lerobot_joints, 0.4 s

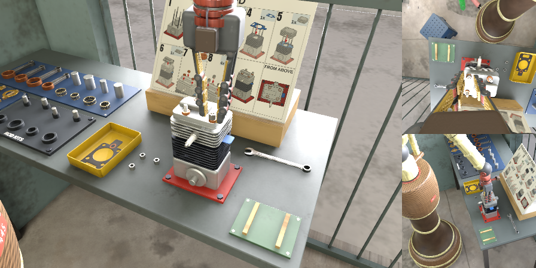R joints -13 21 38 89 0 32 140, 573 124 225, 0 0 -100, -80 60 0, 24. Torso joints 408. Camera 403 -329 542, 24 75 -62, 95 -31 -1
{"j1.pos": -12.9, "j2.pos": 20.6, "j3.pos": 37.8, "j4.pos": 88.8, "j5.pos": -0.3, "j6.pos": 32.5, "j7.pos": 139.8, "grip.pos": 19, "t1.pos": 408.3}

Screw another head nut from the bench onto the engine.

{"j1.pos": -12.8, "j2.pos": 19.2, "j3.pos": 37.1, "j4.pos": 89.5, "j5.pos": 0.5, "j6.pos": 34.0, "j7.pos": 131.1, "grip.pos": 19, "t1.pos": 408.3}
